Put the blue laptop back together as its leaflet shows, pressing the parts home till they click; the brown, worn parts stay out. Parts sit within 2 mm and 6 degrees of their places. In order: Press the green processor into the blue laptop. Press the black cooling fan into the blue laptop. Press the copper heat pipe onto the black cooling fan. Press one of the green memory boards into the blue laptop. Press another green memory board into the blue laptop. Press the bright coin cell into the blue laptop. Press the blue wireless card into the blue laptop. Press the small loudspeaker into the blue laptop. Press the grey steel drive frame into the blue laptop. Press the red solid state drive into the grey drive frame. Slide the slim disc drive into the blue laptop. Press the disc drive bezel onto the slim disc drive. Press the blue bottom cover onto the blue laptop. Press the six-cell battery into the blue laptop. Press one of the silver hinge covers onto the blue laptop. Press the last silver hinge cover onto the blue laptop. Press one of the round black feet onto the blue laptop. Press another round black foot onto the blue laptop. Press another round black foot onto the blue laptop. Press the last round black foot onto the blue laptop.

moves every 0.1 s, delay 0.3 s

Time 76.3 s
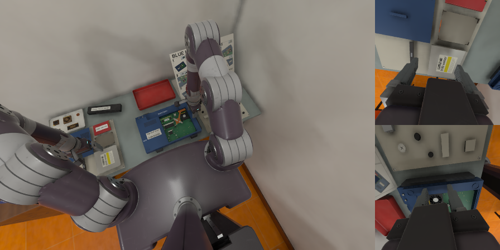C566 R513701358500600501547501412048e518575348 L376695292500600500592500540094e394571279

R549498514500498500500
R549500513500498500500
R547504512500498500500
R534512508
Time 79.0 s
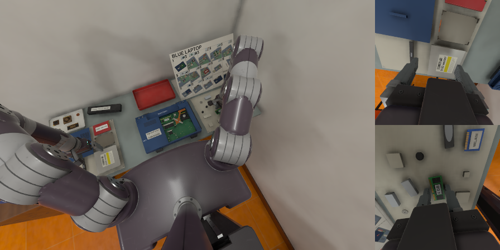C566 R552716369500600500553500415029e550590354 L376695292500600500592500540094e393571279

hold
R500482499
R497467498
R484465492500501500500
R469471487500502500500
R457483483500502500500
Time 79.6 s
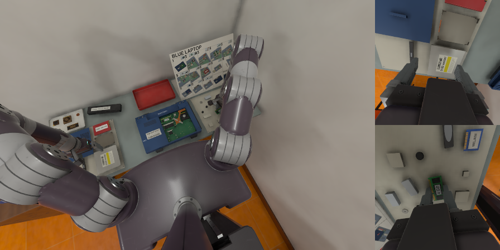C566 R552711368500600500553500415029e549583351 L376695292500600500592500540094e393571279

R450494480499502500500
R449499479499503501500
R449499480500503500500
R449499480500502500500
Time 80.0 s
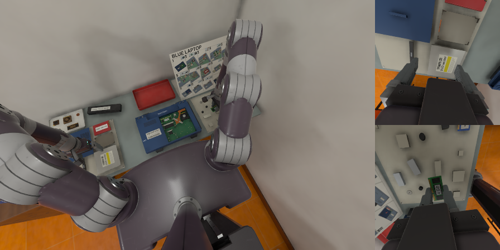C566 R538701363500600500550500414029e535575350 L376695292500600500592500540094e394571279

R449498481500502500500
R448498481500502501500
R449498482500503501500
R448497482500503501500
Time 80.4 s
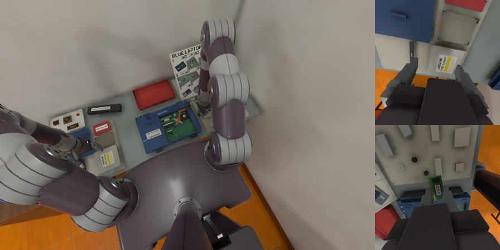C566 R515702354501600500547500412029e515574346 L376695292500600500592500540094e394571279

R448497483500502501500
R453498486500502501500
R458497489
R462499489499502501500
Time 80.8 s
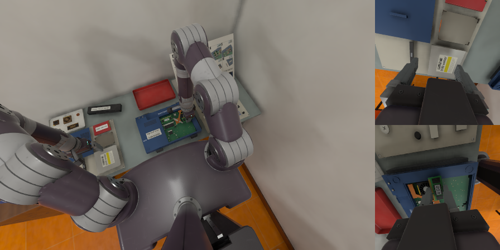C566 R494701345501600501544500410029e495574337 L376695292500600500592500540094e394571279

R467505490
R474508493500501500500
R485504497
hold
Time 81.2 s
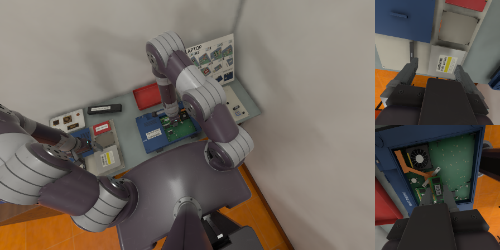C566 R477702338500600500541500409029e483576331 L376695292500600500592500540094e394571279

hold
hold
hold
hold
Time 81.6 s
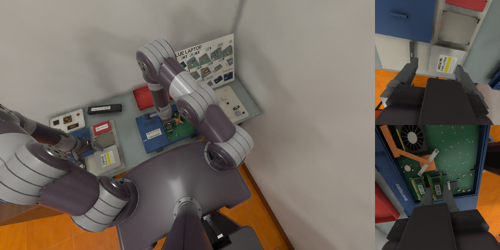C566 R472704337500600500541500409029e480577330 L376695292500600500592500540094e394571279

hold
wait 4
R501505499
R501510499
R501509499
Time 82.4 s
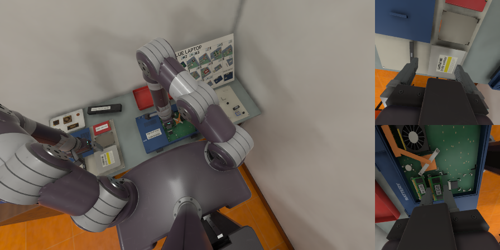C566 R471704337500600500541500409029e480577330 L376695292500600500592500540094e394571279

R501505500
hold
hold
hold
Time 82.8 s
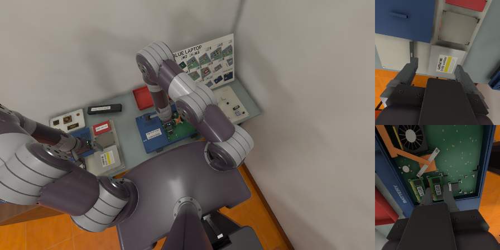C566 R471707337500600500541500409029e479581331 L376695292500600500592500540094e394571279

hold
R501500500500500500506
hold
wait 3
R502499499
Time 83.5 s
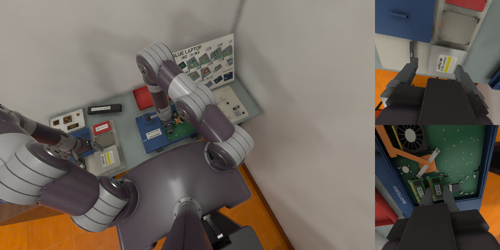C566 R471708337500600500541500409030e479581331 L376695292500600500592500540094e394571279

R502497499
R501494499
R501494499
R501496499
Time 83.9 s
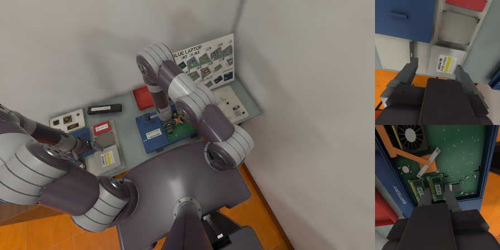C566 R471708337500600500541500409035e479581331 L376695292500600500592500540094e394571279

hold
hold
hold
R501499500500500500465
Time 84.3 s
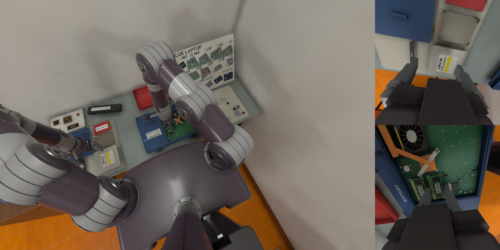C566 R471706337500600500541500409035e479579330 L376695292500600500592500540094e394571279

hold
hold
R502500499
R503502499
R505506499
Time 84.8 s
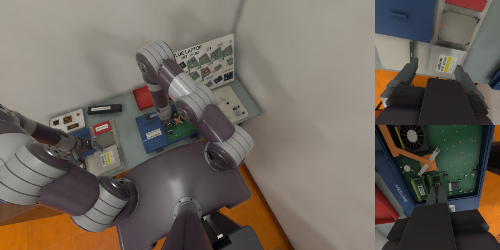C566 R471706337500600500541500409000e479579330 L376695292500600500592500540094e394571279

R505509499
R504511499
R503513500500500500500
hold
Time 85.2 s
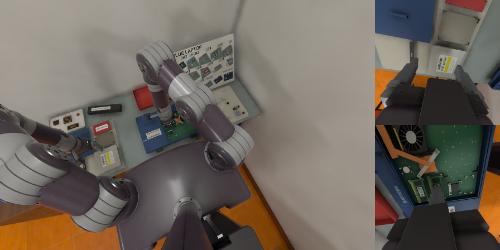C566 R472707337500600500541500409000e479580331 L376695292500600500592500540094e394571280

hold
R503503499
R505493501
R514485509500495500500
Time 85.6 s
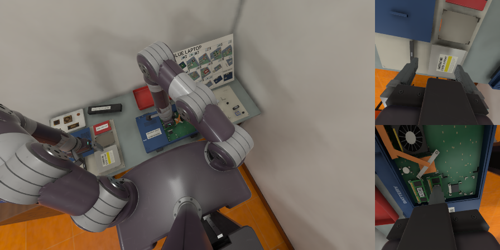C566 R472707338500600501541501409000e479581333 L376695293500600500592500540094e394572281

R523481517500490500538
R532488525500486500500
R538496531500484500500
R540500535500483500500
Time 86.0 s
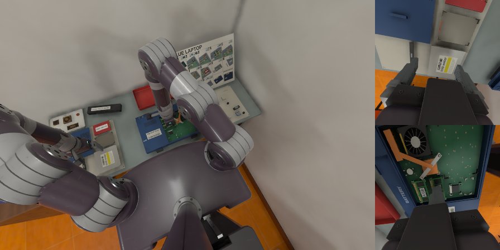C566 R476703340500600500545500411000e485575333 L376695292501600500592500540094e394571279

R540500535500482500500
R540499536500482500500
R540499535500483500500
R540499535501483500500
